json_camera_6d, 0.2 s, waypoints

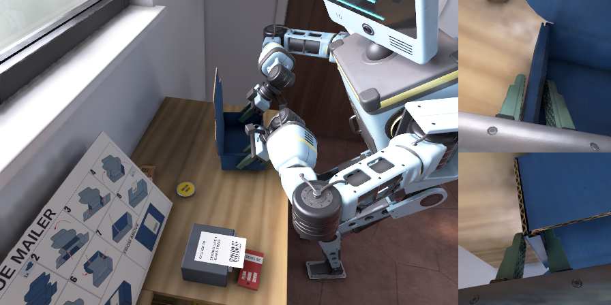R 51 -138 1081, -61 57 55, -1 69 -73, 25. L 38 29 932, -64 54 55, 2 -70 71, 25. Base. Camera 719, 4 -72 -70
{"right": {"position": [0.051, -0.138, 1.081], "rotation": [0.790, 0.450, 0.416, -0.009, 0.688, -0.726], "gripper": 0.025}, "left": {"position": [0.038, 0.029, 0.932], "rotation": [-0.767, -0.465, -0.443, 0.016, -0.703, 0.711], "gripper": 0.025}, "base": [0.000, 0.000, 0.000]}

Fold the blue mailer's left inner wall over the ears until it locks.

{"right": {"position": [0.067, -0.167, 1.057], "rotation": [0.848, 0.449, 0.281, -0.073, 0.625, -0.777], "gripper": 0.025}, "left": {"position": [0.064, 0.008, 0.903], "rotation": [-0.800, -0.421, -0.427, -0.006, -0.707, 0.708], "gripper": 0.026}, "base": [0.000, 0.000, 0.000]}
